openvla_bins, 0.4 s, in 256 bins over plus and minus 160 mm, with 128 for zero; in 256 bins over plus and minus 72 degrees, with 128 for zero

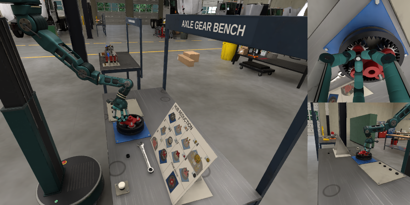R -210 111 1062, 2 88 48, 79 -31 53, 14, tips 0 -16 151, 13 7 151, -13 8 151. Base. Camera 708, 2 -87 -49

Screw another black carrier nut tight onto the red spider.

128 128 128 130 205 169 1 128 128 128 128 128 128 128 128 128 128 128 128
